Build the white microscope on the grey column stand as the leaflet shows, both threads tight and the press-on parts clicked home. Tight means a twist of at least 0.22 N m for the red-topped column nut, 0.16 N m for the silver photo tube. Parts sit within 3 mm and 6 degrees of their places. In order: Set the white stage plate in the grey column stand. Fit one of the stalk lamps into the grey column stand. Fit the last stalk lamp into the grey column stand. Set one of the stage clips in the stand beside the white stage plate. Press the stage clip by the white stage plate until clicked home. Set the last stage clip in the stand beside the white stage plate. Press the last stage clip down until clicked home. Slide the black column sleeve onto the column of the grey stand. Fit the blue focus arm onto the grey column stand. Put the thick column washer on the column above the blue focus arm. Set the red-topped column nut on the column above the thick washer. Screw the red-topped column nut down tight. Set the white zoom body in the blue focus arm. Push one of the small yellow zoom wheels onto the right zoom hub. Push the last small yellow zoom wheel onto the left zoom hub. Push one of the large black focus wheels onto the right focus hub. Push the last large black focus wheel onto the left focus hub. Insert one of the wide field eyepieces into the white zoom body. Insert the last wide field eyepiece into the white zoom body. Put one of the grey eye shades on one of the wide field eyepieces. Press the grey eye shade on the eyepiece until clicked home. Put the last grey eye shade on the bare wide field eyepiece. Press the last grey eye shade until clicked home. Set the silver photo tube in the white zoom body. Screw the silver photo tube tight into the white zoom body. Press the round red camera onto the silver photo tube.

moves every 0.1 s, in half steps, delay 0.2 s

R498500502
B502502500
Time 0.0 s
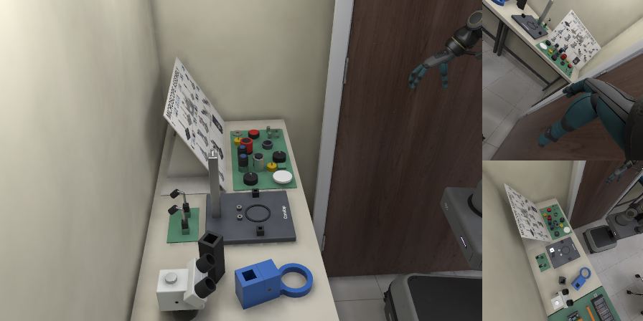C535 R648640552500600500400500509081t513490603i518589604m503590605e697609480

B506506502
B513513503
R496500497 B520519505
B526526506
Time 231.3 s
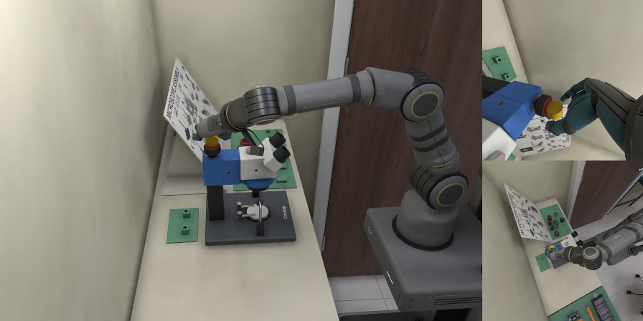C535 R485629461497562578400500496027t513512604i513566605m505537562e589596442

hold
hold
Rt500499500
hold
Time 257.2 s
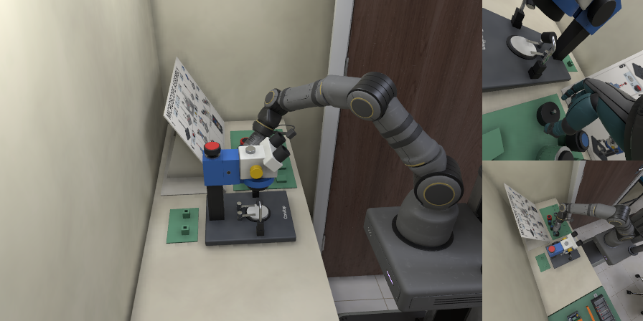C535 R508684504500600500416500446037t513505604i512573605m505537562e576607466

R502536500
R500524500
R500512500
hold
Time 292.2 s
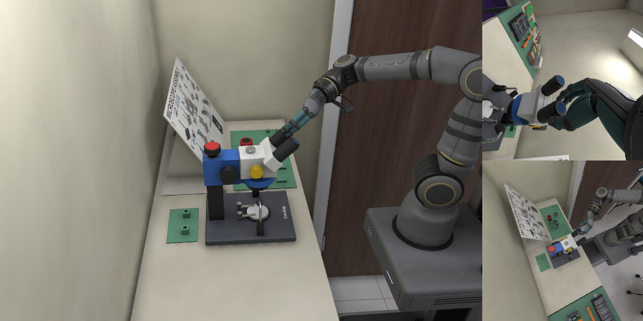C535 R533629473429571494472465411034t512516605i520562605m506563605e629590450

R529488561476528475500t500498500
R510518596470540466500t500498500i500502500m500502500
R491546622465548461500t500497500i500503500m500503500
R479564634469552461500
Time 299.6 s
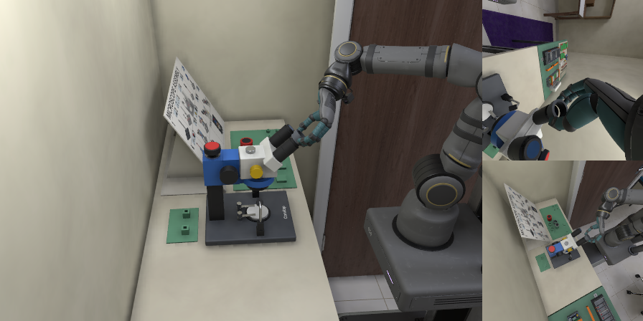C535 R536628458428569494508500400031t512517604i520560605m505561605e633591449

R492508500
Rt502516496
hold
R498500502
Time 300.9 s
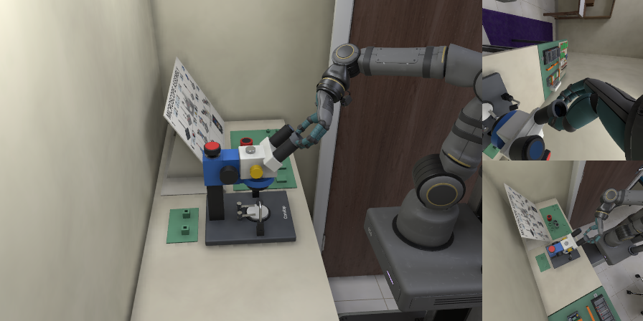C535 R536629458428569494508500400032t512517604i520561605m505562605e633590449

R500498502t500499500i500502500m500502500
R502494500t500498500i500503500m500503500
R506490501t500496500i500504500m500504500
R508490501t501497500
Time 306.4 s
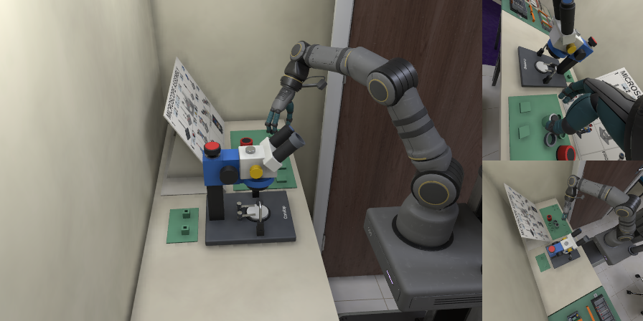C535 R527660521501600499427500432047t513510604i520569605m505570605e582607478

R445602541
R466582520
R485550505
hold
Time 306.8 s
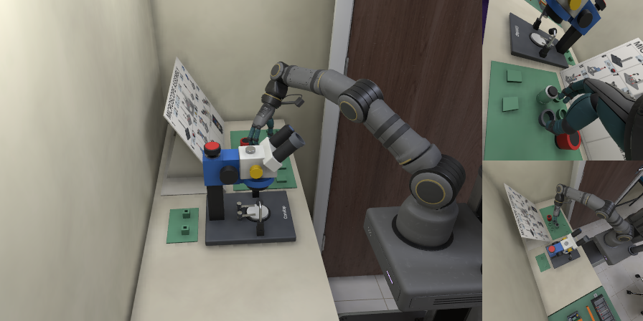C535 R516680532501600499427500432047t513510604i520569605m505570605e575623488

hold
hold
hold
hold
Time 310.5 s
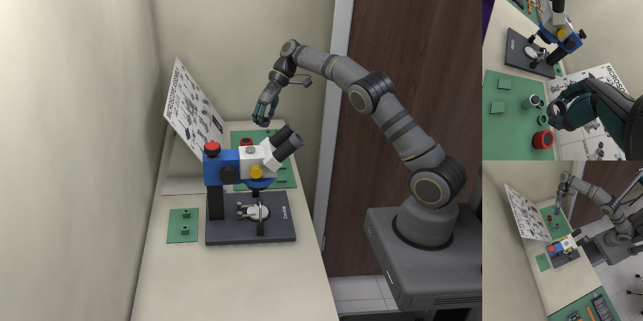C535 R521651533483598499434488426031t513518604i520562606m505561605e585613488

R536388462500486533500
R543420435502486531500e546424429
R549456405502486531500e559408395
R552480388503488529500
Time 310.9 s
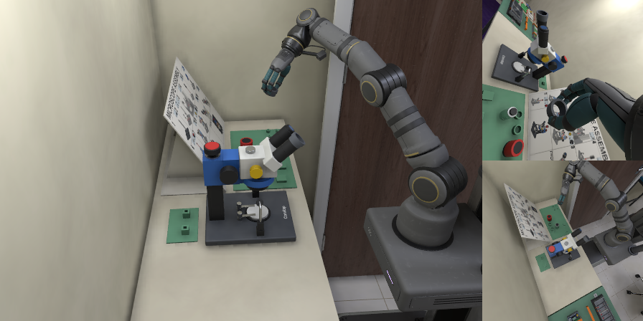C535 R526627529464593498444477421031t513518604i520562606m505561605e592604483

R557498370503488527500
R561504359505488527500
R563504353505486527500
R560504355505488525500
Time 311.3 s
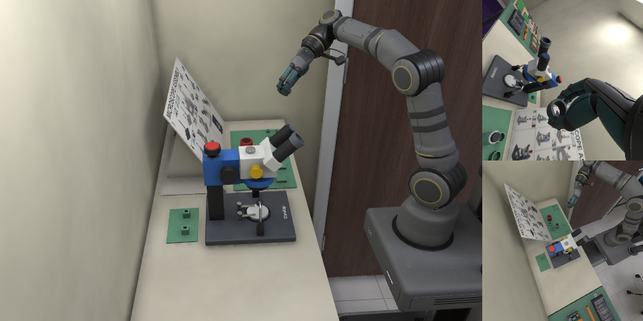C535 R537623505446584497456468416031t513518604i520562606m505561605e608591462

R544504364506488522500
R525504379504490519500
R496502414503492515500
R471504448502494511500
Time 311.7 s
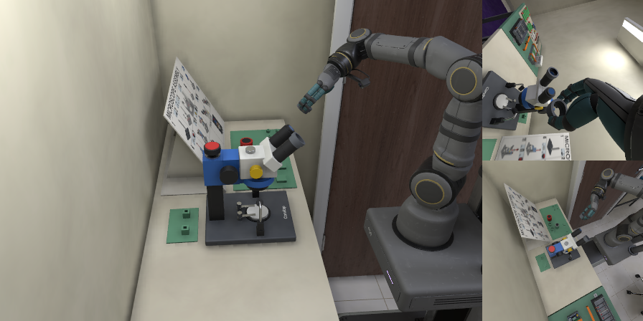C535 R545623481433575496467466412031t513518604i520562606m505561605e627590444

R454510475501496506500
R451518489
R466516498
hold
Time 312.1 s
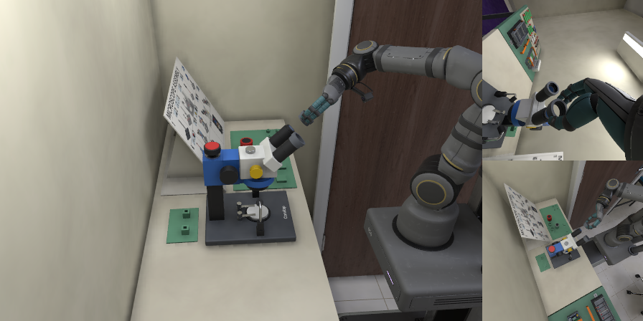C535 R540624474430571495471465411031t513518604i520562606m505561605e629590443

R496502501
hold
hold
R498502502
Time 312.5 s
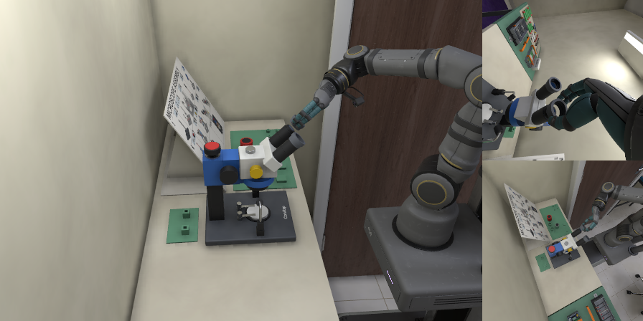C535 R537626474430571495471465411031t513518604i520562606m505561605e628590444

R496502501
R494504501502502500500
R492506499
R492506499
R492506499
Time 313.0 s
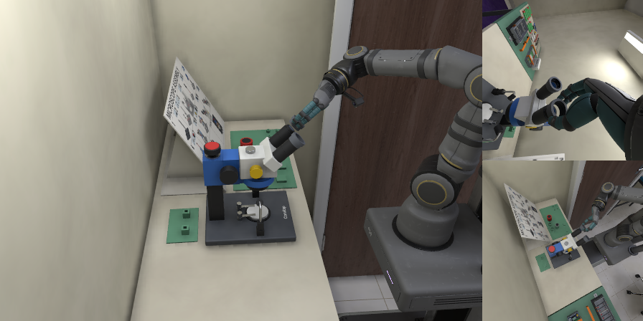C535 R537626474429571495471465411031t513518604i520562606m505561605e628590444

R490508500
R490508500
R490508500
R492506500
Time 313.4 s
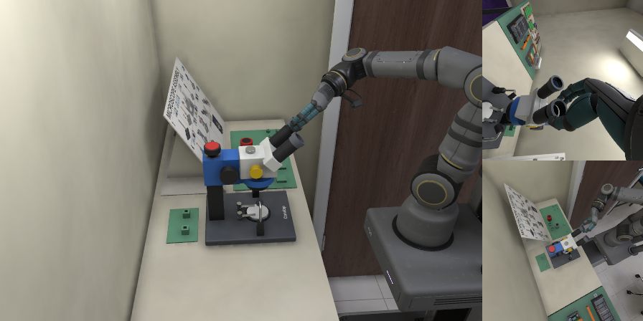C535 R535628473429571496471465411031t513518604i520562606m505561605e627589445

R494506501
hold
hold
R498500502
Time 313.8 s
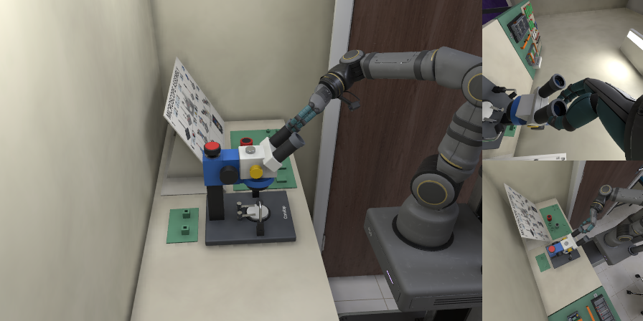C535 R535628473429571496471465411031t513518604i520562606m505561605e626589445

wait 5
Rt500513497i500493499m500495499
R498500500t500505499i500497499m500498499
R500498500t500499500i500501500m500501500
Rt500499500m500501500
Rt500498500i499502500m500502500
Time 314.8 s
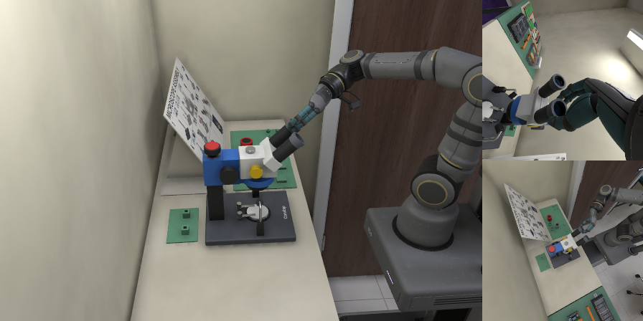C535 R535628473429571496471466411033t513517604i520562605m505562605e627589445

R502496500t500498500i499503500m500502500
R504494501t500495500i500505500m500505500
R506492501i500503500m500503500
R508490501t500497500
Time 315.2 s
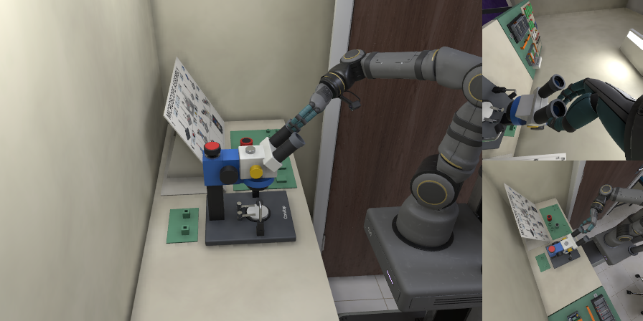C535 R535628473429571496471466411039t513514605i520566605m505565605e627590444

R508490501
R508490501
R508492501
R508492501
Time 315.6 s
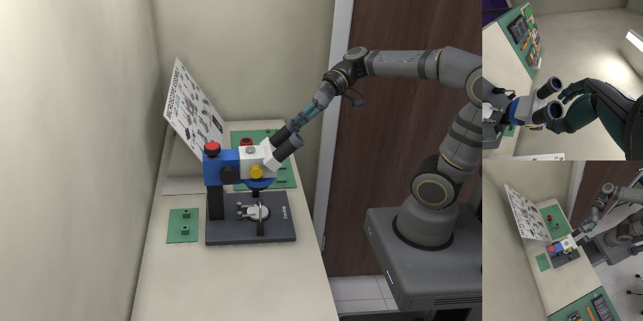C535 R537626473429571496471466411043t513511605i520567605m505567605e628590444

hold
hold
hold
Rt500506500i500495500m500495500
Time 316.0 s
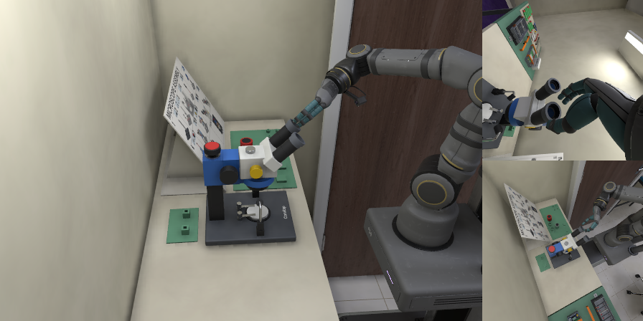C535 R538625473429571496471466411043t513511605i520567605m505567605e629590443

Rt500511500i500489500m500489500
Rt500512500i500488500m500488500
Rt500504500i500496500m500497500
Rt500506499i500497499m500497499
Rt500503500i500496500m500496500
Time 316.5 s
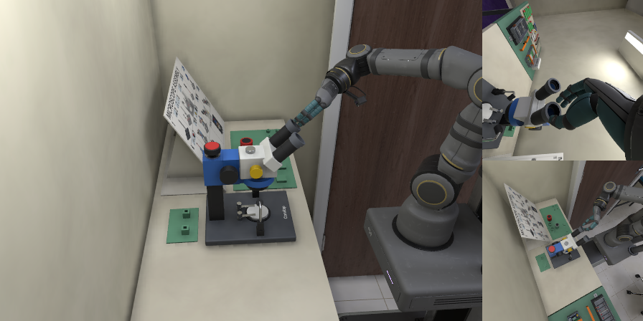C535 R538625473429571496471466411023t513522605i520557606m505557605e629590443

Rt500504500
Rt500501500i500499500m500499500
Rt501508498i500496499m500496499
Rt500501500i500498500m500499500
Rt500505499i500496499m500496499
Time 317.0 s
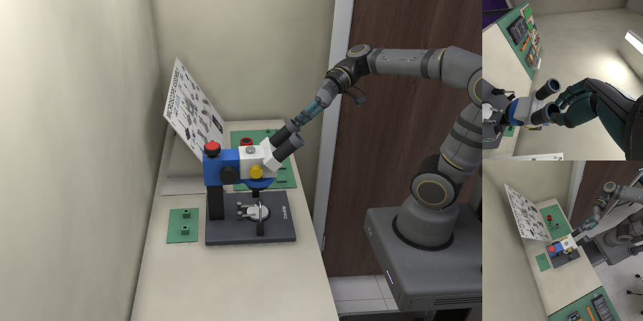C535 R538625473429571496471466411014t513526604i520553605m505553605e629590443

R496502501t499498501i500501500m500501500
R492504500
R490508500
R490508500
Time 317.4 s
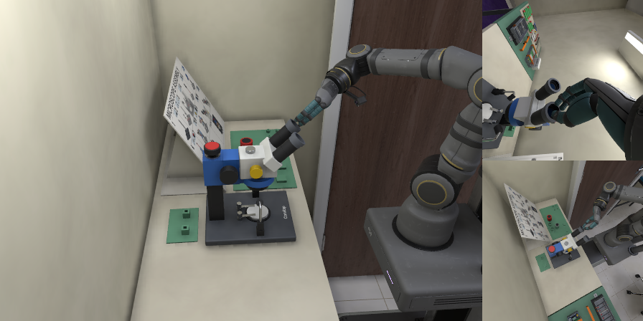C535 R538625473429571496471466411010t513528604i520551605m505551605e629590443

R492508500t500499500
R490508500
R488510500
R486512499t500499500
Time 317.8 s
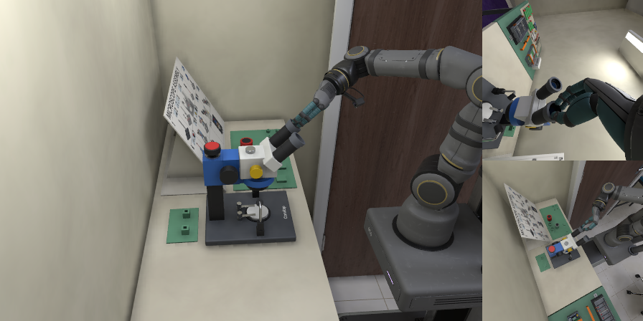C535 R537626473429571496471466411013t513527604i520552605m505553605e628590444

Rm500500501
Rt500499500i501500501
hold
Rt501499501
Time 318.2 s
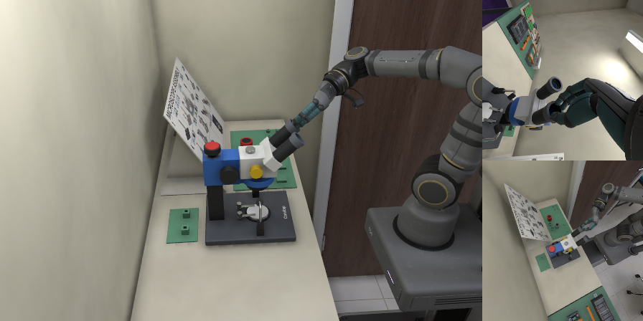C535 R537626473429570496471465411013t512527604i520552605m505552605e628590444

Ri501501501
R494508501t501494501i501508501m500508501
R500500502t501489500i501512500m500512500
R514490503498502498500t501487500i501514500m500513500
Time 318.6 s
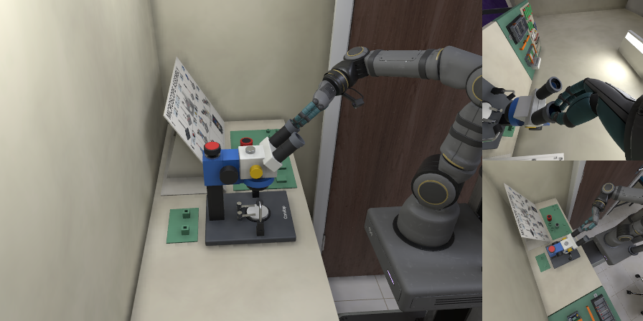C535 R537626473429570496471465411013t512526605i520551605m505552605e628590444

R534472504497504495500t501488500i500513500m500511500
R552468518492510488500t500498500i499503500m500503500
R553484541486518475500t499502500i499497500m500497500
R536518570480528464500t499497500i500502500m500502500
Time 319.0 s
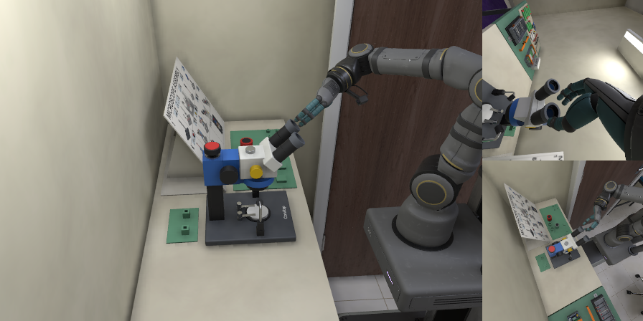C535 R542623474431572496468465412039t513514605i520565605m505566605e631590442

R504554594476536455500t500495500i500505500m500504500
R475582609477540451500m500505500
R448596612479542451500t500497500
R433604607484542454500
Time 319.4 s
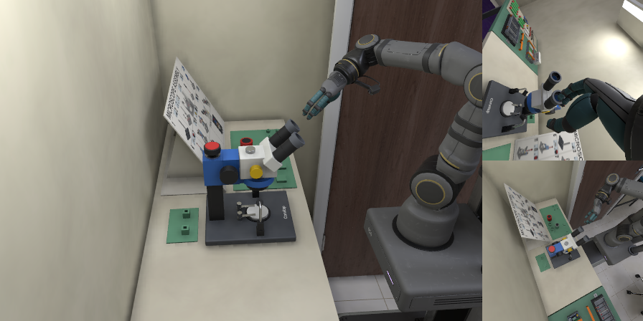C535 R545630489450587497443465426044t513512605i520568605m505568605e624589447

R420606599488540457500
R414608589491540460500
R407608582495538462500
R405610573498538465500
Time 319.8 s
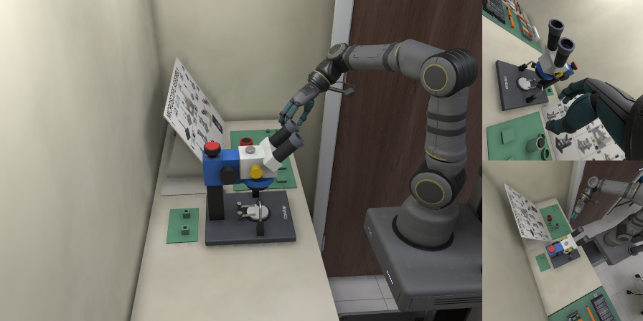C535 R534649507476597497419478445046t513510605i520569605m505568605e606591461

R403608561500536467500
R416602543501530474500
R443586524503520482500
R470564509503510493500
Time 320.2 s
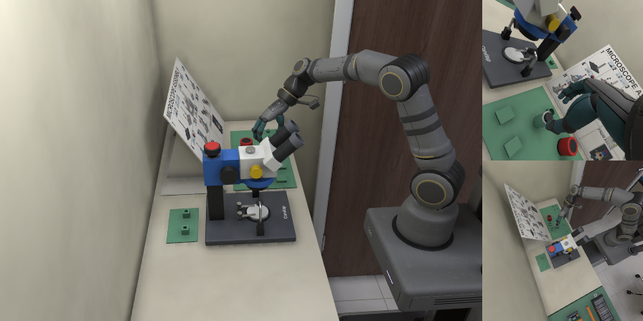C535 R518668518496600499407496464046t513510605i520569605m505568605e589600472

R487534502502504498500
hold
hold
hold
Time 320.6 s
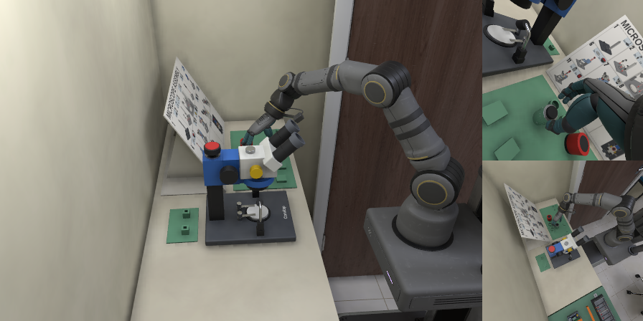C535 R515676520500600500405500469046t513510605i520569605m505568605e585603474

R500514500
R500530500t500504500i500497500m500497500
R500542500t500509500i500492500m500492500
R500540498t500512500i500488500m500488500
R498526498t500503500i500499500m500499500
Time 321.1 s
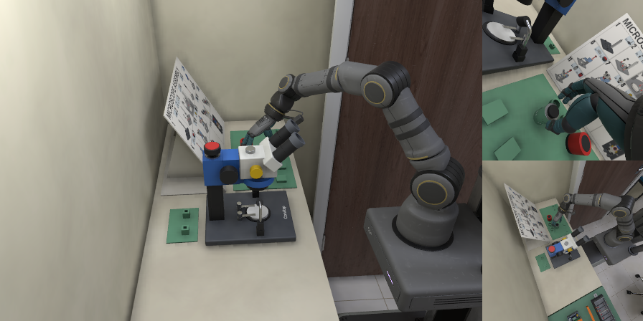C535 R515679520500600500405500469043t513512605i520567605m505567605e584604475

Rt501509498i499496499m500496499
R500504500t501515496i499494499m500494498
Rt501516496i499493499m500492498
Ri499493499
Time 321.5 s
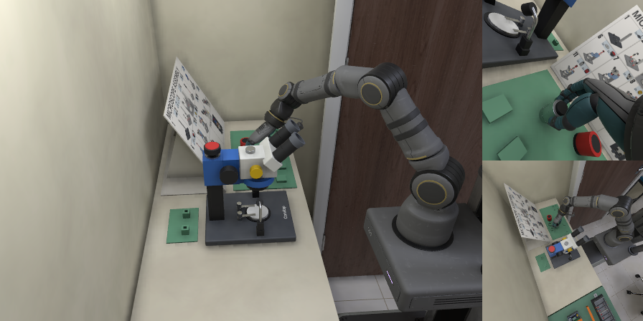C535 R515684519500600500405500469028t513520604i520561605m505561605e584605475

Rt501515496i499491498m499491497
Rt501516496
hold
Rt501517495
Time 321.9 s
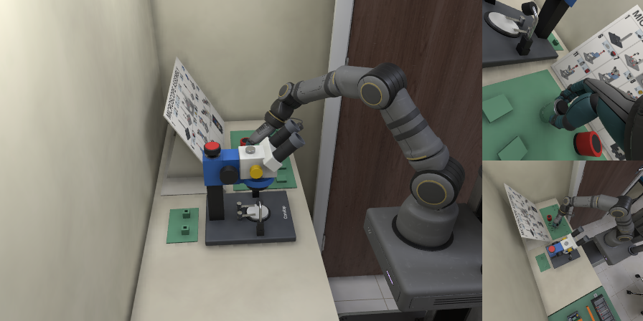C535 R515684519500600500405500469027t513520604i520560605m505560605e584605475

R498494500t501518495i499491498m500491497
R499468496500496500500
R498432489500492500500
R496394469500484500500
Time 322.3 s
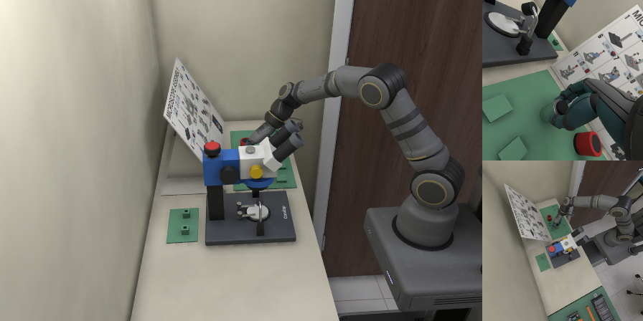C535 R515682519500600500405500468027t513520604i520560605m505560605e584604475

R492368448500478500500
R489356427500472500500
R488356414500470500500
R488362404500468498500
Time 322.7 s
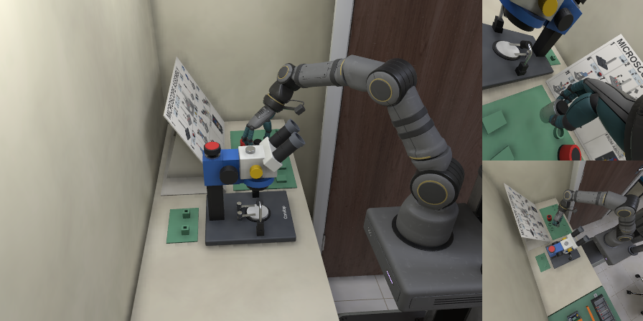C535 R514661512499600500410500457027t513520604i520560605m505560605e589599470

R487368396498466498500
R486374390498466500500
R486378383498464500500
R483386377498462500500
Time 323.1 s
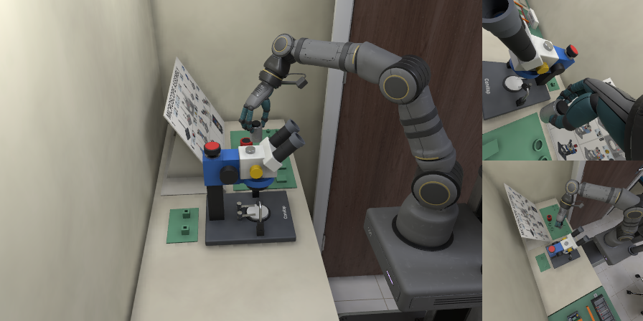C535 R512638494500600500420500440027t513520604i520560605m505560605e592596464

R482402372498460500500
R484436383498460500500
R488474402498464500500
R492516437498472500500
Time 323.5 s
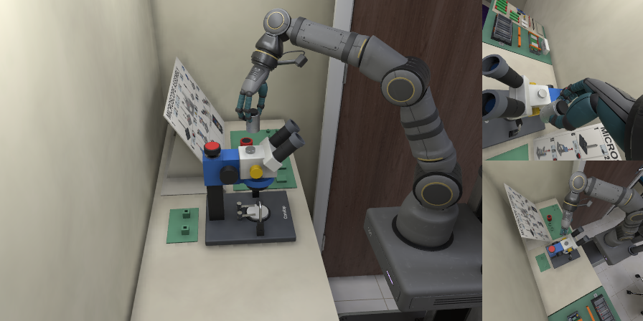C535 R509620472500600500436500423027t513520604i520560605m505560605e590596461

R496542469500482500500
R498540489
R500522498
hold
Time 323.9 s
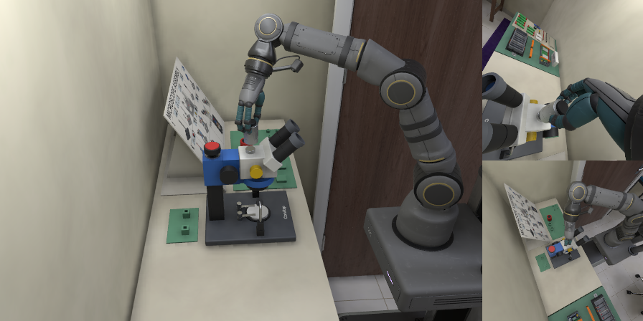C535 R508625464500600500447500415027t513520604i520560605m505560605e589596459

hold
hold
Rt500518495
hold
R498502502498500500500
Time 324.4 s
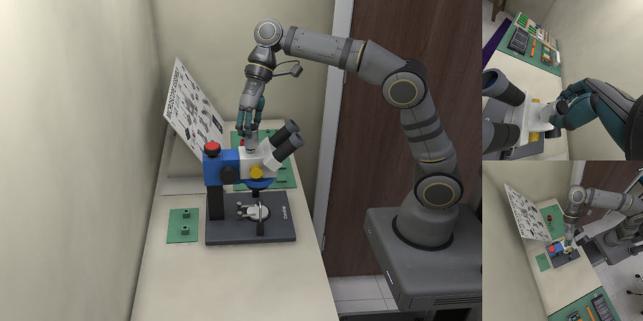C535 R508625464500600500447500415027t512520604i520560605m505560605e590596459

R498504502
R498506502496500499500
R500506500
R500508500
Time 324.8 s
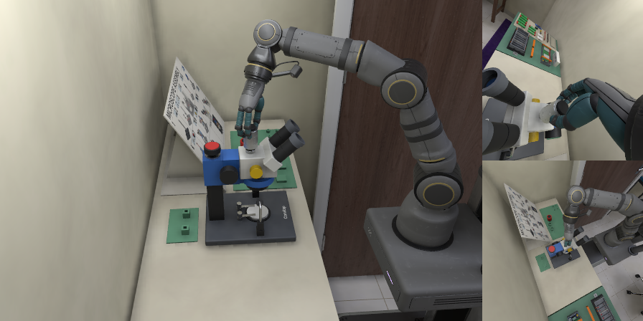C535 R508626464500600499447499415027t512521604i520560605m505560605e589596459

R500508500
R500510502
R498510502
R498510502
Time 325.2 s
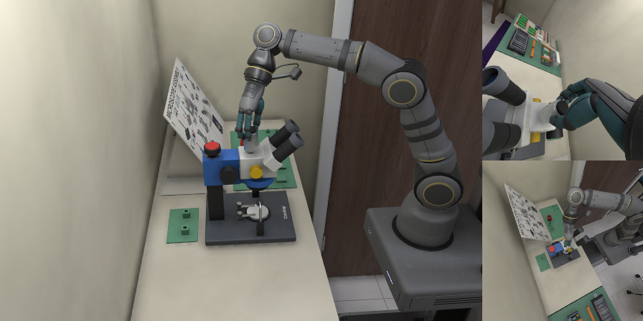C535 R508628464500600498447499415027t512520604i520560605m505560605e590596459

R498498500
hold
hold
hold
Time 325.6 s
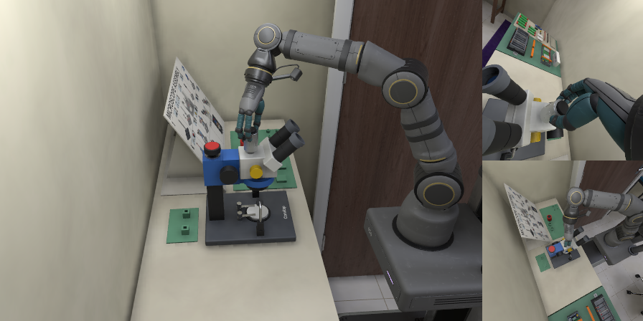C535 R508628464500600498447499415027t512520604i520560605m505560605e590596459

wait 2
R500500502
R500502502
R500506502
R500506500
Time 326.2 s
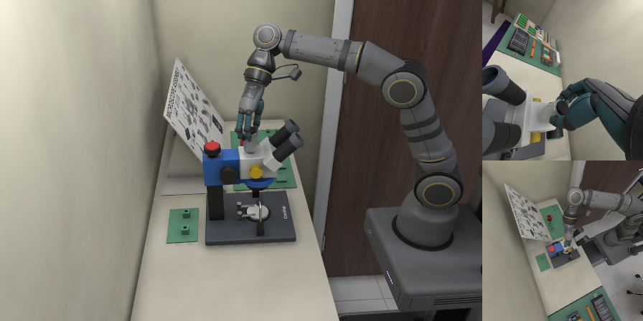C535 R508628464500600498447499415027t512520604i520560605m505560605e590596459

R498506500
R498506500
hold
R502498502
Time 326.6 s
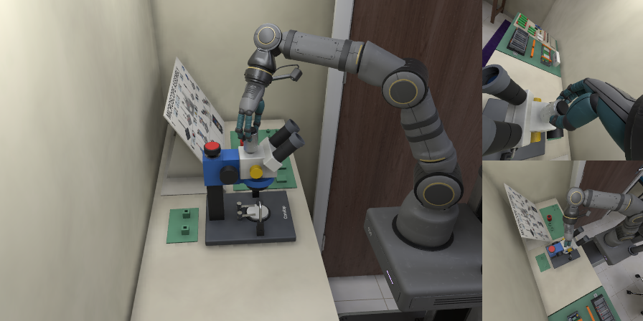C535 R508628464500600498447498415027t512520604i520560605m505560605e590596459

R500494500
R500498500
R500502500
R500504500
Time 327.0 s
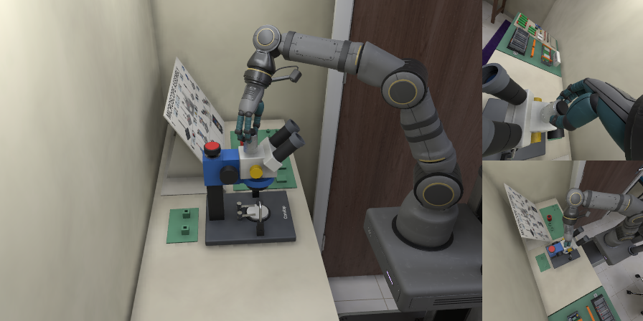C535 R508629464500600498447499415027t512520604i520560605m505560605e590596459

R500508500498500500500
R500510500
R500512500
hold
